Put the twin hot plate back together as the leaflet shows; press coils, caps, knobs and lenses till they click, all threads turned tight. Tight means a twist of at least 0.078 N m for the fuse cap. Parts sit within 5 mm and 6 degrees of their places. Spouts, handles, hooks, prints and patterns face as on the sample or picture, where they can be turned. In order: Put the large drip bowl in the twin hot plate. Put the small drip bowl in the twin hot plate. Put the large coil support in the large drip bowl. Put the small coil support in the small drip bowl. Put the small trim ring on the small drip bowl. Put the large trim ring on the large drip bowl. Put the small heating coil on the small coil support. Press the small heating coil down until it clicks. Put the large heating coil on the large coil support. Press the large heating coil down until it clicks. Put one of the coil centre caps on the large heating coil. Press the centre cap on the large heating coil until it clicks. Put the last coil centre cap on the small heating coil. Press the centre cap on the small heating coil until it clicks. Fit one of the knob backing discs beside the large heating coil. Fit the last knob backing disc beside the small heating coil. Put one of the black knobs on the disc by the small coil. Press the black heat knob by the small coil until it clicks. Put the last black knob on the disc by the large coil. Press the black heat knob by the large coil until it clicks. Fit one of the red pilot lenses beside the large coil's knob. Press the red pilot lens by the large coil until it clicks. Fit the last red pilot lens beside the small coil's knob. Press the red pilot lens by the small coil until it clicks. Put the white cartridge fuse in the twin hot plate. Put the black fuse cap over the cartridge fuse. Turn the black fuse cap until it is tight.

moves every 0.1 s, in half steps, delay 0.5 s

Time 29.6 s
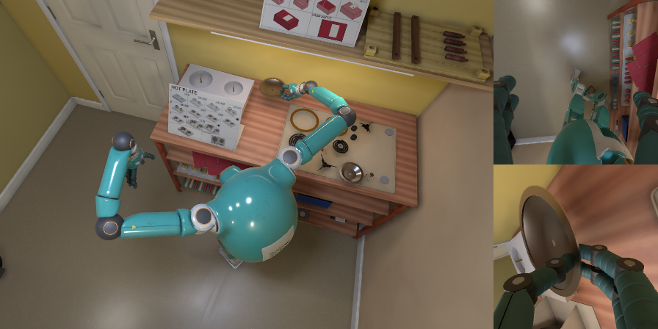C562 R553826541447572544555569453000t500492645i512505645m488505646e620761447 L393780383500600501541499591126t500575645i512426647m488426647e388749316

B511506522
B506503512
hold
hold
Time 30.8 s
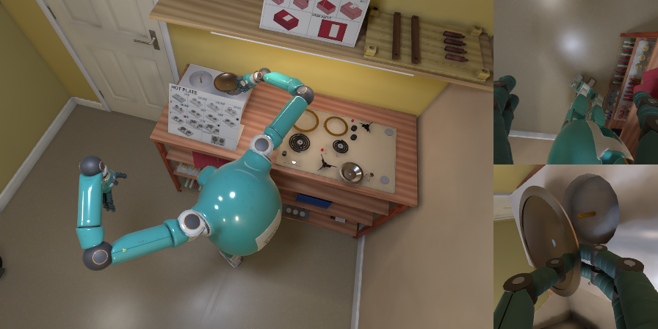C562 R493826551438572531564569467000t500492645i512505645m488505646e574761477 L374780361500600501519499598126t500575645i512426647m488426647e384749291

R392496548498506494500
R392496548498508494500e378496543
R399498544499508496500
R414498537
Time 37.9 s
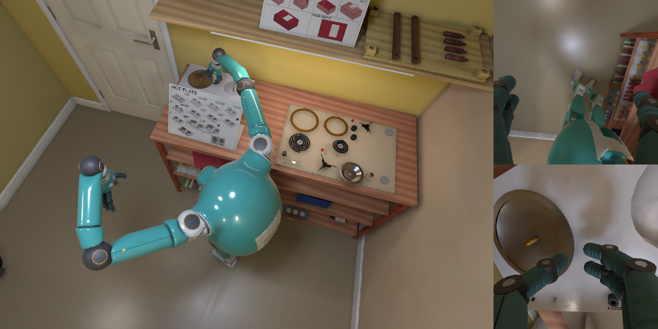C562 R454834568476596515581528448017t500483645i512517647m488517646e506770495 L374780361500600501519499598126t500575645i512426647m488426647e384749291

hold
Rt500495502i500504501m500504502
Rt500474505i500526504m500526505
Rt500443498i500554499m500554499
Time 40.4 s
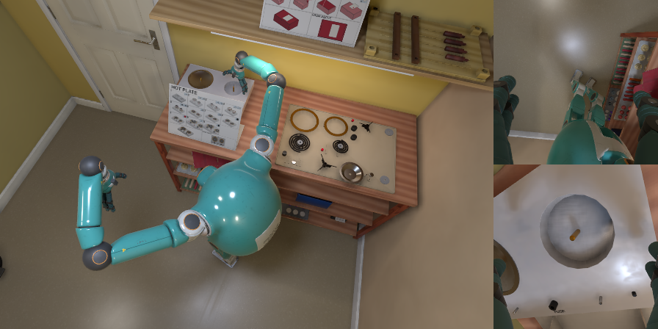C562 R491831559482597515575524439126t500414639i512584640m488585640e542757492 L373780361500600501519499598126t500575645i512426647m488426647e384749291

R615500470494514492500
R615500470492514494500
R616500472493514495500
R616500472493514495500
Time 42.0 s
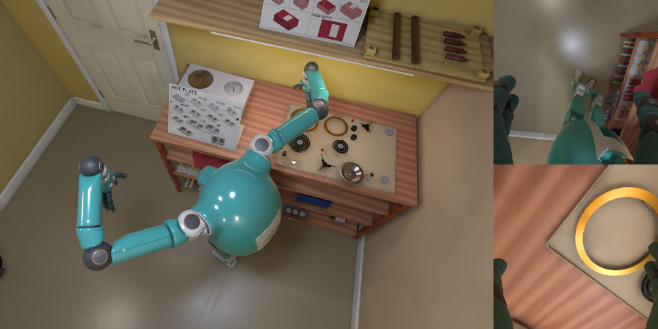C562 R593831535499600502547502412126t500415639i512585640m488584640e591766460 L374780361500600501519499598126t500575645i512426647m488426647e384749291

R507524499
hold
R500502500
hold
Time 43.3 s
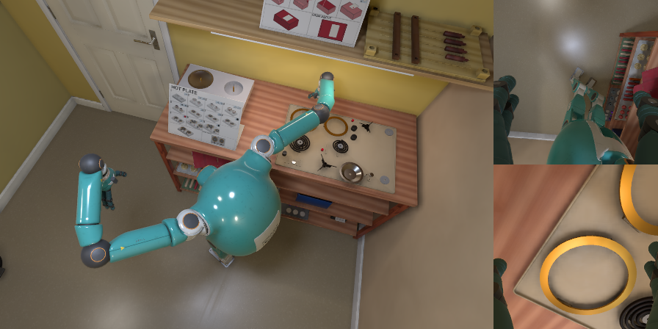C562 R615842528500600500541500409126t500415639i512585640m488584640e592770458 L372780364500600501522499598126t500575645i512426647m488426647e382749293

B523519424
B523519423
B523519424
B522519426
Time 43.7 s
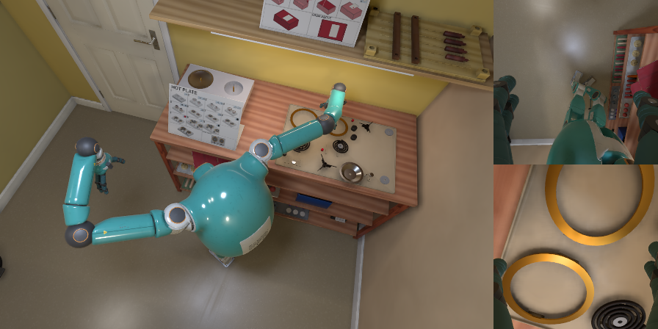C562 R629842507500600500526500404126t500415639i512585640m488584640e596770443 L364780382500600501537499593126t500575645i512426647m488426647e365749309

B521518431
B519516437
B516514446
B513511455
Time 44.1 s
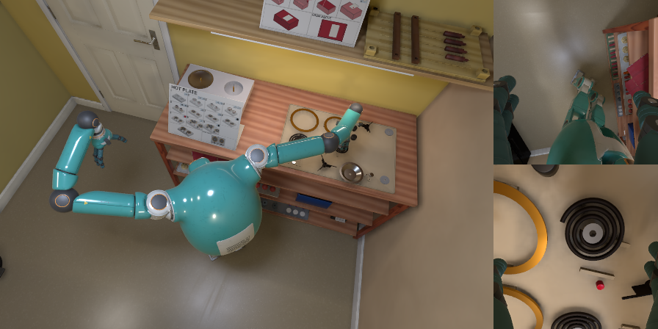C562 R645841472500600500504500400126t500415639i512585640m488584640e598770418 L358780412501600500557499582126t500575645i512426647m488426647e342749340

B510509466
B506506478
hold
hold
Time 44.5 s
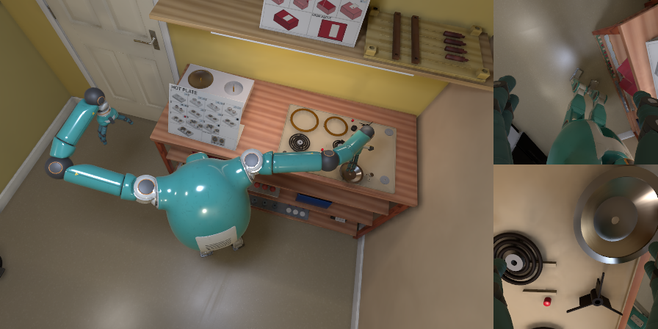C562 R651841440500600500483500401126t500415639i512585640m488584640e595770395 L358780438501600500572499569126t500575645i512426647m488426647e328749372

hold
hold
hold
hold
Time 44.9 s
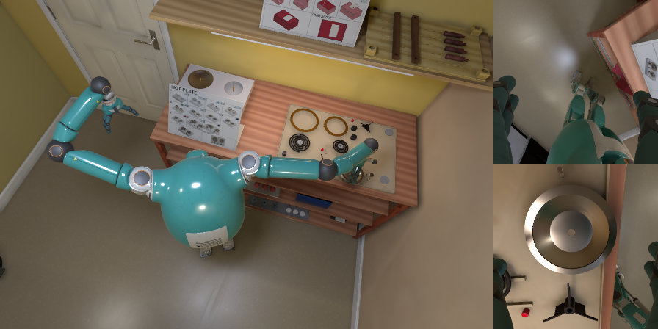C562 R652841425500600500474500403126t500415639i512585640m488584640e591770384 L361780450501600500578499562126t500575645i512426647m488426647e324749390

hold
hold
R508512501
R514522502
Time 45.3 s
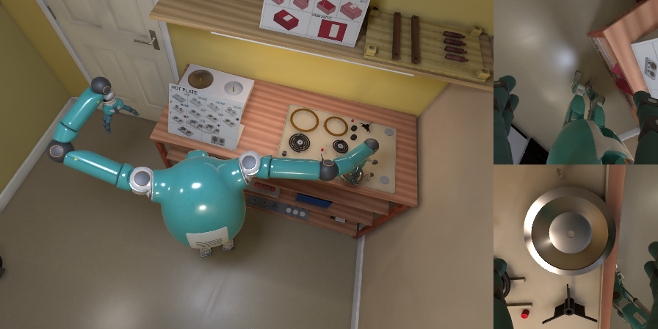C562 R652842425500600500475500403126t500415639i512585640m488584640e591770384 L361780449501600500578499562126t500575645i512426647m488426647e324749390

R515526505502500498500
R513526504
R508526501
R504524501
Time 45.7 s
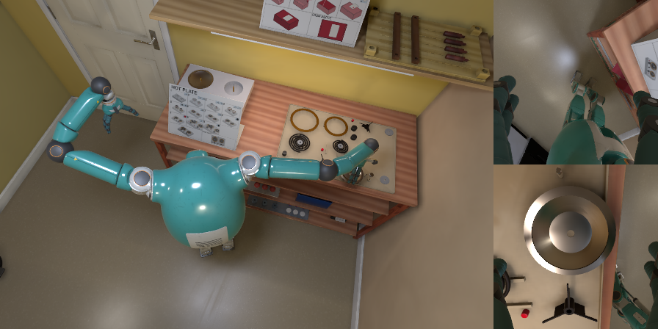C562 R652842425500600500475500403126t500415639i512585640m488584640e591770384 L361780449501600500578499562126t500575645i512426647m488426647e324749390

R500522500
R500520502
R500516500
R500510500
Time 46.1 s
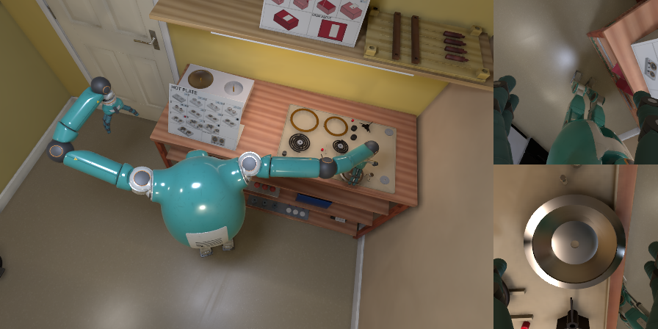C562 R656847426500600501474501403126t500415639i512585640m488584640e592773388 L361780450501600500578499562126t500575645i512426647m488426647e324749390

R498506500
hold
R500500498
hold
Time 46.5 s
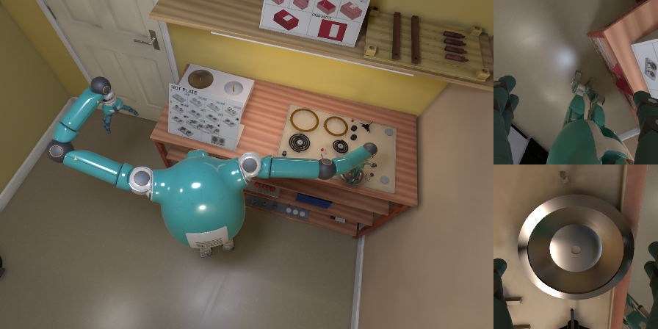C562 R656852426501600501474501403126t500415639i512585640m488584640e592777388 L361780450501600500578499562126t500575645i512426647m488426647e324749390

hold
hold
hold
R502498500
hold
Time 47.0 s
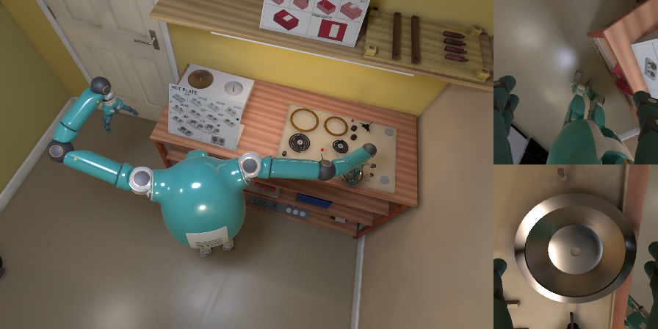C562 R656853426501600501474501403126t500415639i512585640m488584640e592779388 L361780450501600500578499562126t500575645i512426647m488426647e324749390

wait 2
R500502500t500505503i500494503m500495503
R500504500
Rt500505503i500495503
Rt500503502i500497502m500496502
Rt500503502i500497502m500496502
Rt500503502i500496503
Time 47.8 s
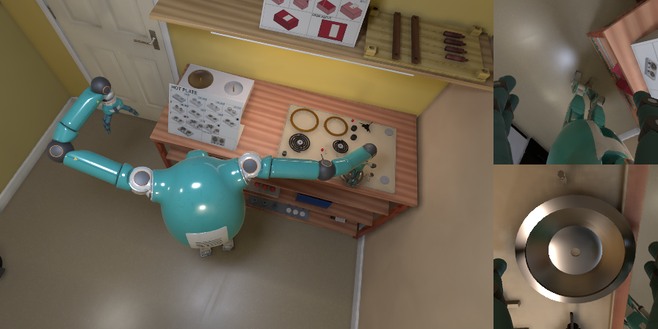C562 R656853426501600501474501403126t500415639i512585640m488584640e592779388 L361780450501600500578499562126t500575645i512426647m488426647e324749390

Rt500504502i500496502m500497502
Rt500504502i500495502
Rt500504502i500494501m500497502
Rt500503501i500496501m500496502
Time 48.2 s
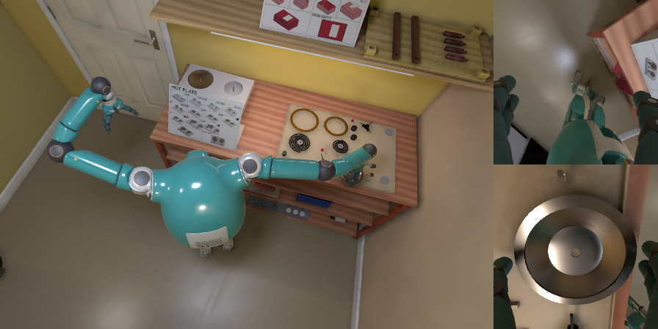C562 R656853426501600501474501403126t500420643i512579644m488579644e592780388 L361780450501600500578499562126t500575645i512426647m488426647e324749390

Rt500504500i500494500m500496501
Rt500499499i500500501m500494500
hold
Rt500503501i500497501m500501500
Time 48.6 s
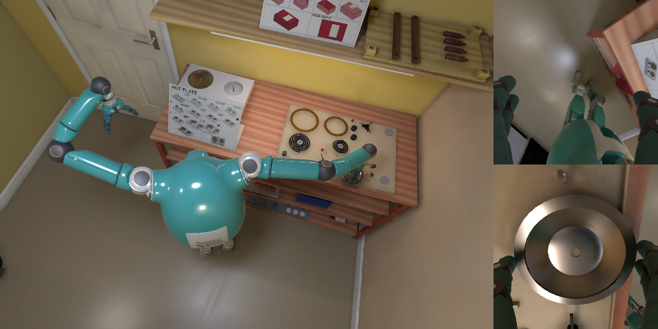C562 R656853426501600501474501403126t500424645i512574646m488576645e592780388 L361780450501600500578499562126t500575645i512426647m488426647e324749390

Rt500511504i500492502m500498502
Rt500516505i500488502m500493503
Rt500517505i500487503m500489504
Rm500489503
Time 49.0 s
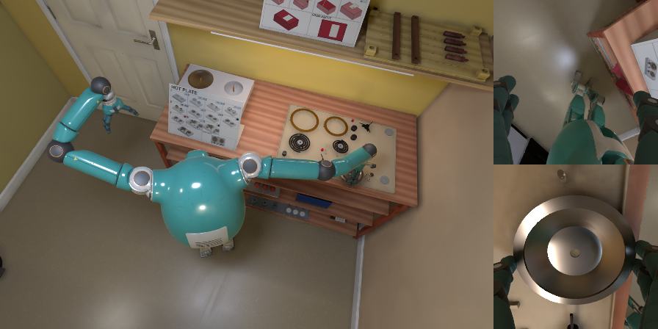C562 R656853426501600501474501403126t500425644i512572646m488571647e592780388 L361780450501600500578499562126t500575645i512426647m488426647e324749390

R500484498i500487503
R500462500
R494438509e500472490
R484418520e498466487
R467414539500504500500e497464485
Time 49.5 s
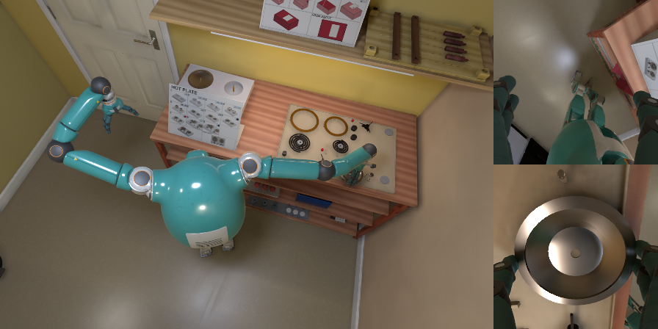C562 R656853426501600501474501403126t500427646i512570647m488571647e592780388 L361780450501600500578499562126t500575645i512426647m488426647e324749390

R451422560500506500500e499468496
R437444578500506500500e499476506
R429468589500508502500e501484518
R424486594500510502500e501488529
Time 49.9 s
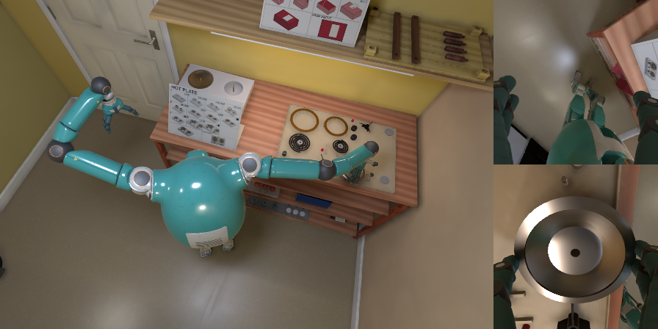C562 R656846427501600501474501403126t500427646i512570647m488570647e592776387 L361780450501600500578499562126t500575645i512426647m488426647e324749390

R424494596500512500500e502486537
R424500596500512500500e500486547
R424500596502512500500e499484553
R422502594500512502500e495482562
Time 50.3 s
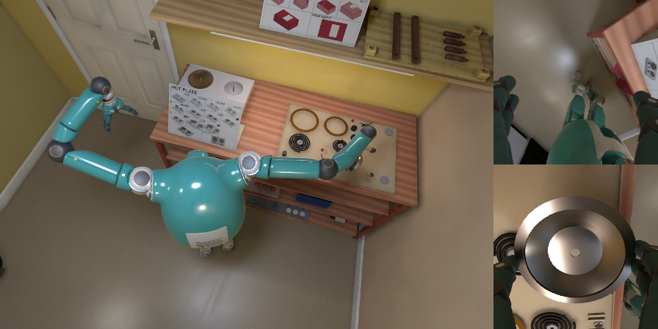C562 R645829438501600501471501404126t500427646i512570647m488570647e591769385 L361780450501600500578499562126t500575645i512426647m488426647e324749390

R422498594500512502500
R424498596500514500500
R424498594500514500500
R424498594502512500500t500515504i500486504m500491503
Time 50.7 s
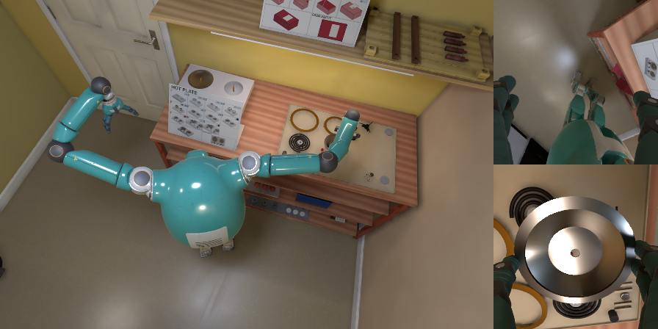C562 R629827459501600500464501407126t500427646i512570647m488570647e591766393 L361780450501600500578499562126t500575645i512426647m488426647e324749390

R424498594502512500500
R424498596500512500500
R424500596500512500500
R425500592502510500500
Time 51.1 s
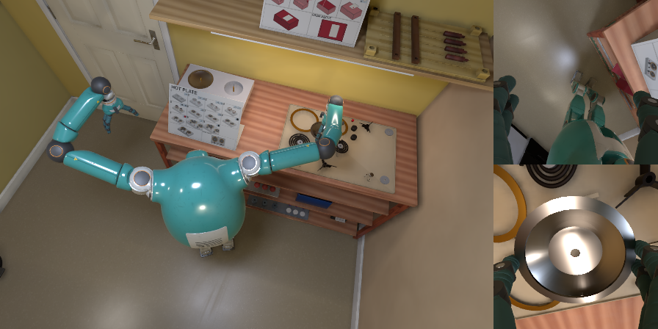C562 R611828479500600500455500411126t500427646i512570647m488570647e589761408 L361780450501600500578499562126t500575645i512426647m488426647e324749390

R430498587502508500500
R440498575500506500500
R450498562500506500500
R461498548
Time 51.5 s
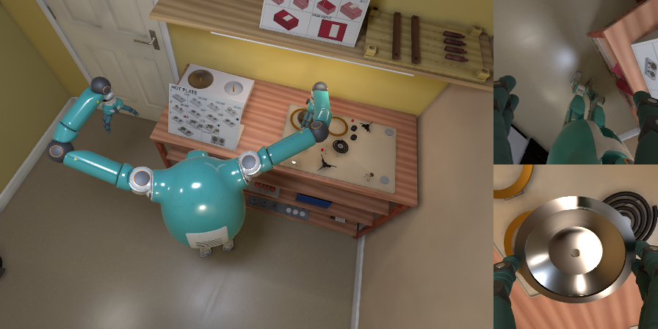C562 R594827499500600499447499416126t500427646i512570647m488570647e582757427 L361780449501600500578499562126t500575645i512426647m488426647e324749390

R472500534502502500500
R485500518
R495498507
hold
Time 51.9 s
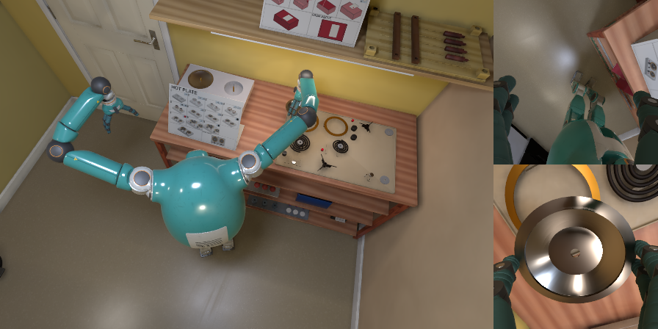C562 R579828518499600499441499419126t500427646i512570647m488570648e571757445 L361780450501600500578499562126t500575645i512426647m488426647e324749390

hold
hold
B502503507
B507510521
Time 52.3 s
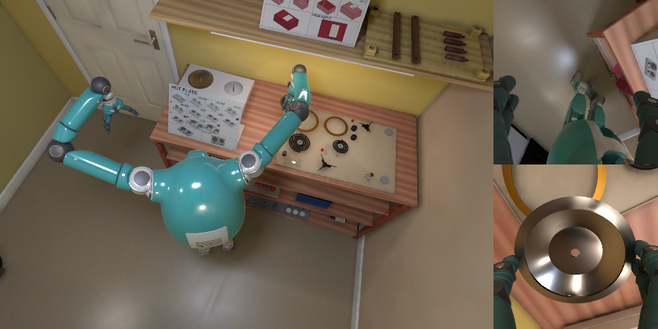C562 R572828525499600499439499420126t500427646i512570647m488570648e565759452 L361780450501600500578499562126t500575645i512426647m488426647e324749390

Ri500485503m500492502 B513519538
B518526552
B521530561
B522532565
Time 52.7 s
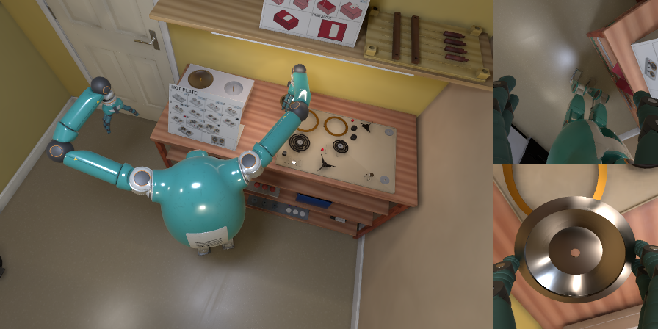C562 R572828526499600500439499420126t500427646i512570647m488570648e565759452 L361780449501600500578499562126t500575645i512426647m488426647e324749390

B522532564
B519528557
R501500498 B515522546
B510515531
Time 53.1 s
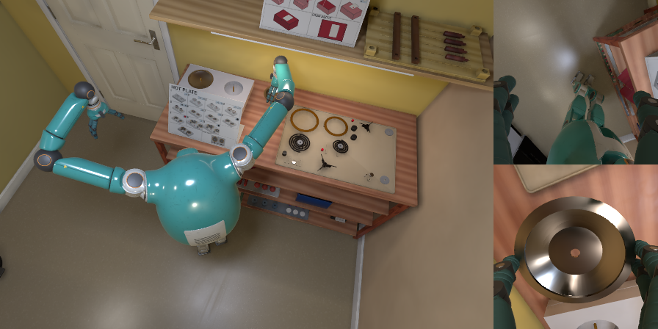C562 R543828543499600500450499413126t500427646i512570647m488570647e549759466 L343780441500600500570499572126t500575645i512426647m488426647e315749380

B505507514
hold
hold
hold
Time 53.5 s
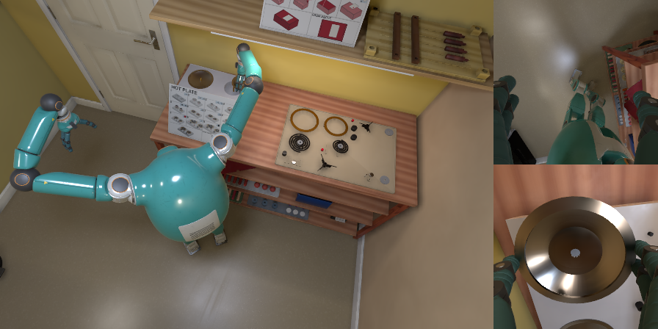C562 R495827562499600499467499406126t500427646i512570647m488570647e515759488 L317780426501600501556499583126t500575645i512426647m488426647e302749359

Rt500514504i500484504
hold
hold
hold
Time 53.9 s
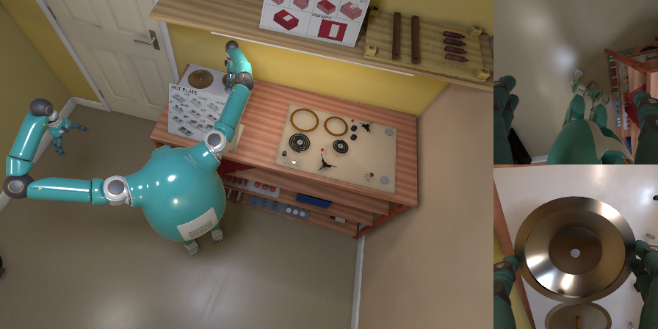C562 R486828565499600499470499405126t500427646i512570647m488570647e504759493 L313780421501600501552499585126t500575645i512426647m488426647e298749352

R502512501501500503500
R503524502504500505500
R503530502
R503528502502500504500
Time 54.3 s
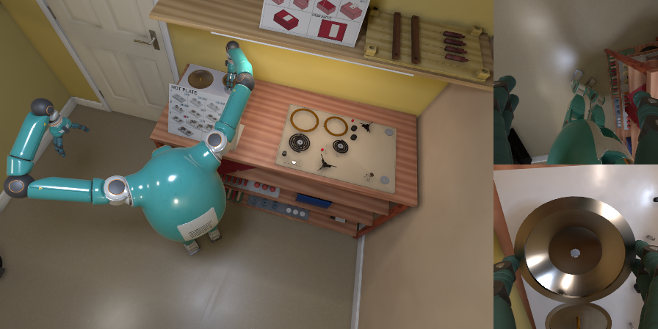C562 R486828565499600499470499405126t500427646i512570647m488570647e505759493 L313780421501600501552499585126t500575645i512426647m488426647e298749353

R499524502
R500518500
hold
hold
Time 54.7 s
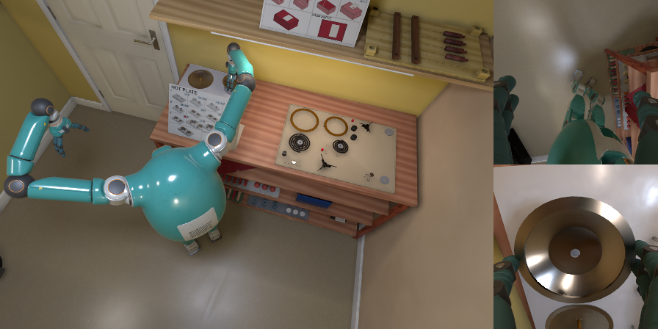C562 R486831565497600501470500405126t500427646i512569647m488570647e506760493 L313780421501600501552499585126t500575645i512426647m488426647e298749353

hold
R500502500
R500506500501500498500
R501508498
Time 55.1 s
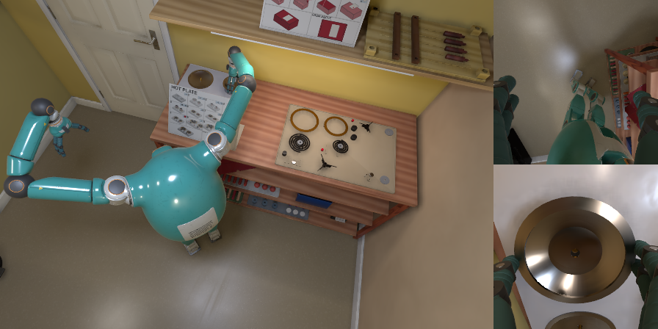C562 R486836565496600502470500405126t500427646i512569647m488570647e507762493 L313780421501600501552499585126t500575645i512426647m488426647e298749353

R501510498
R500510500
R500510500i500483504m500494502
R500510500
R500512500
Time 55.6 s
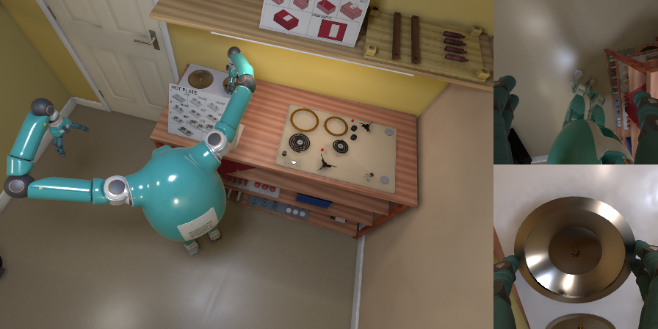C562 R486836565496600502470501405126t500427646i512569647m488570647e507762493 L313780421501600501552499585126t500575645i512426647m488426647e298749353

R500512500
R500510500
R500510500
R500512500
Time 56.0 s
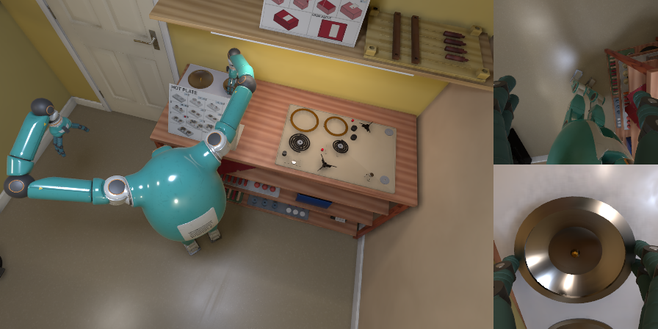C562 R486839565496600502470501405126t500427646i512569647m488570647e507763493 L313780421501600501552499585126t500575645i512426647m488426647e298749353

R500512500
R500510500
R500510500
R500500500
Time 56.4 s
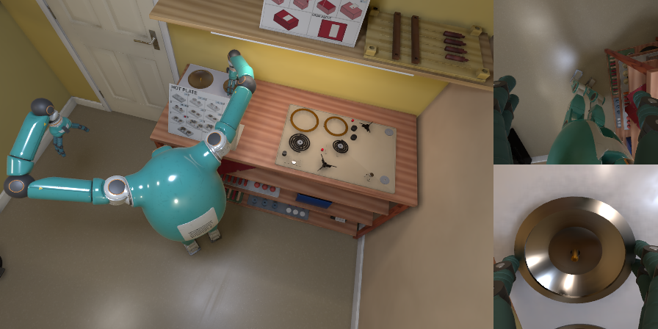C562 R486841565496600502470501405126t500427646i512569647m488570647e507764494 L313780421501600501552499585126t500575645i512426647m488426647e298749353

hold
hold
hold
hold
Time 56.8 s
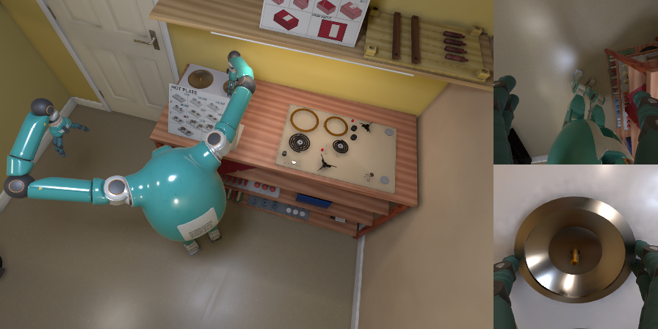C562 R486843565496600502470501405126t500427646i512570647m488570647e506765494 L313780421500600501552499585126t500575645i512426647m488426647e298749353

hold
Rt500508502i500490503m500496501
R502498501t500501500i500498500m500499500
Rt500499500i500501500m500501500
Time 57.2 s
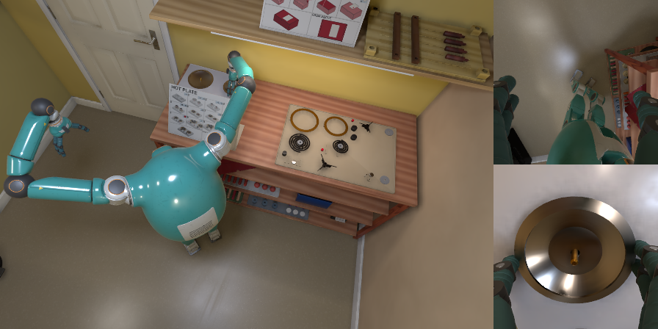C562 R486843565496600502470500405126t500427646i512569647m488570647e506765494 L313780421501600500552499585126t500575645i512426647m488426647e298749353

R500498500t500498500i500503500m500503499
Rt500497500i500504500m500504499
Rt500495498i500507498m500507497
Rt500493496i500509496m500509496
Rt500494496m500507496
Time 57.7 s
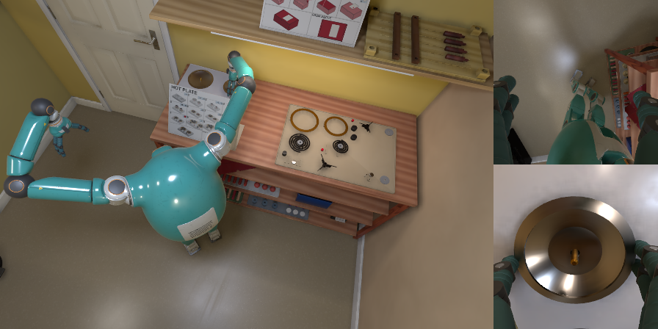C562 R486843565496600502470501405126t500426645i512570647m488571647e506765494 L313780421501600501552499585126t500575645i512426647m488426647e298749353

R500498500i500505497m500505497
hold
hold
hold
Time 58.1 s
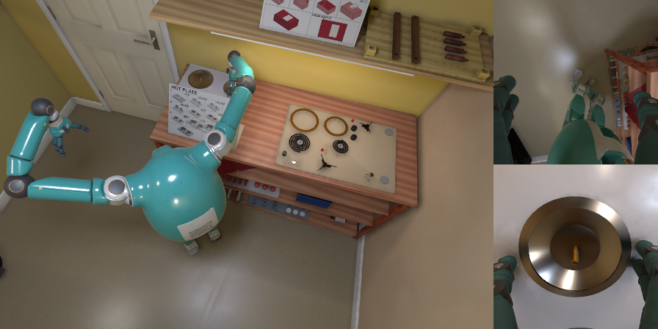C562 R486843565496600502470501405126t500422645i512575646m488575646e506765494 L313780421500600501552499585126t500575645i512426647m488426647e298749353

hold
R500478500t500506503i500496502m500497502
R504458498t500514505i500488505m500489505
R527446486i500487504m500488504
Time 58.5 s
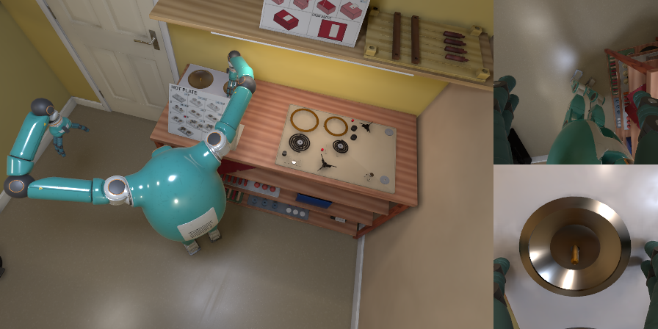C562 R486842565496600502470501405126t500416641i512582642m488582642e506765494 L313780421501600501552499585126t500575645i512426647m488426647e298749353

R554452471500502500500i500489503m500488503
R586470455500504500500t500502501i500489501m500489501
R606492446497504501500t500501500i500487500m500487500
R614502439497506501500t500502500i500488500m500488500
R614502439498506499500t500509500i500488500m500488500
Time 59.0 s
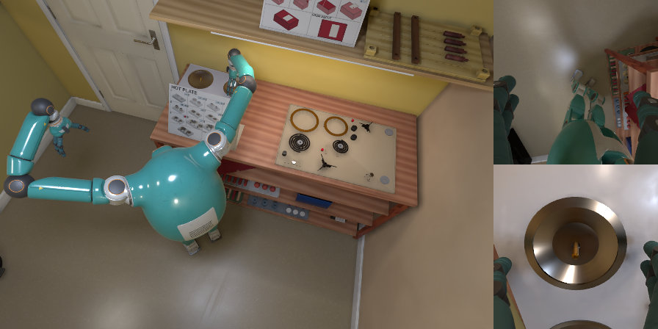C562 R487838565496600502470501405126t500421643i512579644m488579643e507763493 L313780421501600501552499585126t500575645i512426647m488426647e298749353

R611500440498506499500t500511500i500488500m500487500
R613500441497508498500t500511500i500488500m500487500
R613502441498508496500t500509500i500488500m500488500
R614502439498508496500t500509500i500488500m500488500
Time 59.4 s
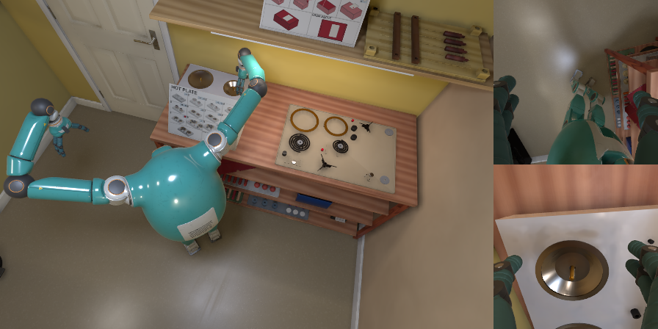C562 R504831557496600502468501405117t500429646i512563647m488563647e521759483 L313780421501600501552499585126t500575645i512426647m488426647e298749353

R614502439498506499500t500509500i500488500m500488500
R613502441498506499500t500510500i500488500m500488500e530510453
R607504444498506499500t500510500i500488500m500488500
R597512448498504499500t500510500i500495500m500495500
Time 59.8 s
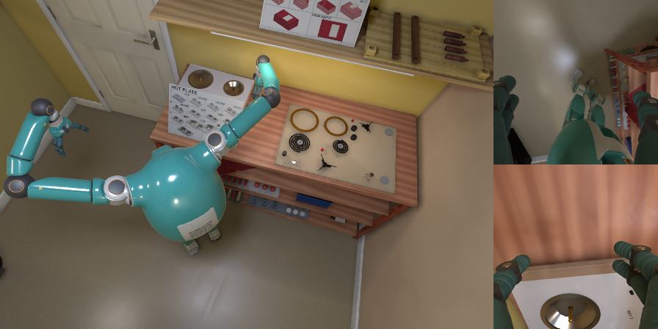C562 R529831544497600501463500407091t500440646i512548647m488548646e535760469 L313780421501600501552499585126t500575645i512426647m488426647e298749353

R581528457t500510500i500495500m500495500
R556542472501502498500t500511500i500496500m500497500
R532544484t500512500m500497500
R516536493t500501500i500498500
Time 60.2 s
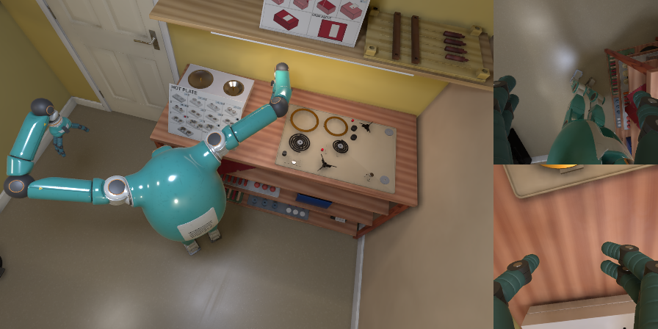C562 R554831531499600501458500409067t500451646i512535647m488535646e543761458 L313780421501600501552499585126t500575645i512426647m488426647e298749353

R505520499t500505499i500495499m500495499
Rt500502499i500499500m500499500
Rt500509498i500496499m500497499
Rt500503500i500502500m500502500
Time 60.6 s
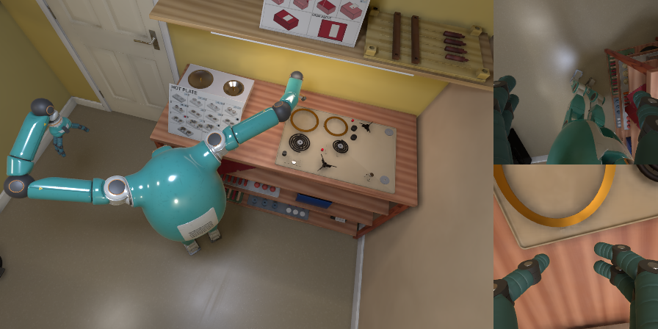C562 R571837522499600500456500410048t500463646i512528647m488527647e546762454 L313780421501600501552499585126t500575645i512426647m488426647e298749353

Rt500502500i500499500m500499500
Rt500500501i500503501m500502501
R497502501
hold
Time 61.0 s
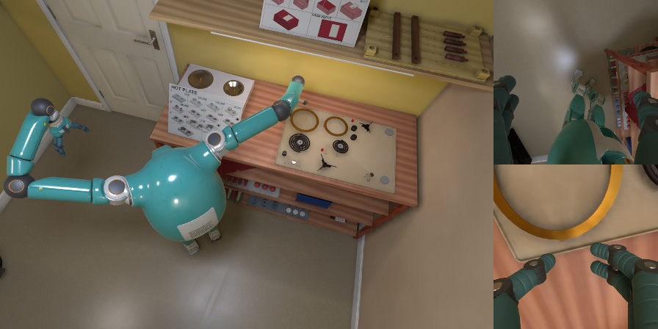C562 R573842521499600501456500410038t500469645i512524646m488524646e545762455 L313780421501600501552499585126t500575645i512426647m488426647e298749353

hold
hold
B498500496
B492500484
